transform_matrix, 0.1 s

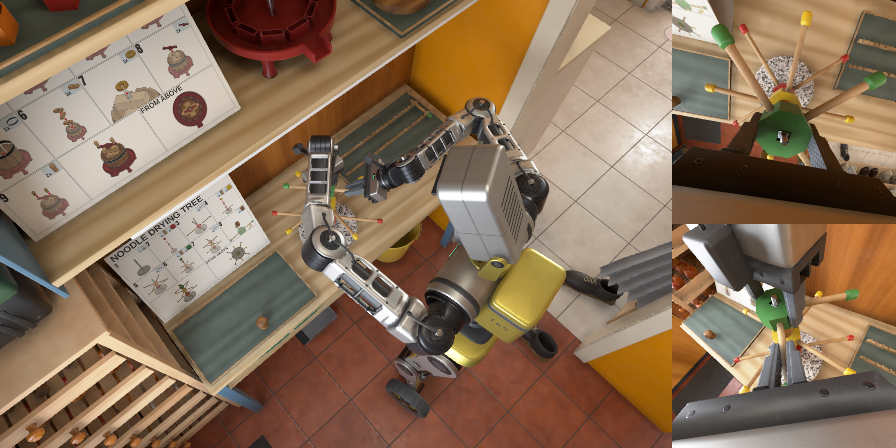R 463 -28 276, 64 42 -64, 55 -84 0, 9. L 525 12 273, 0 0 -100, -20 -98 0, 60. Base. Camera 41 527 1471, 29 -33 -90, -78 -62 -2
right matrix: 0.536 0.546 0.644 0.463 0.351 -0.838 0.418 -0.028 0.768 0.002 -0.640 0.276; gripper: 0.009
left matrix: 0.979 -0.205 0.001 0.525 -0.205 -0.979 -0.001 0.012 0.001 0.001 -1.000 0.273; gripper: 0.060
base: 0.000 0.000 0.000

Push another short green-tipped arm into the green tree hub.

right matrix: 0.535 0.546 0.644 0.467 0.351 -0.838 0.418 -0.025 0.768 0.002 -0.640 0.276; gripper: 0.000
left matrix: 0.979 -0.205 0.002 0.525 -0.205 -0.979 -0.002 0.012 0.002 0.002 -1.000 0.272; gripper: 0.050
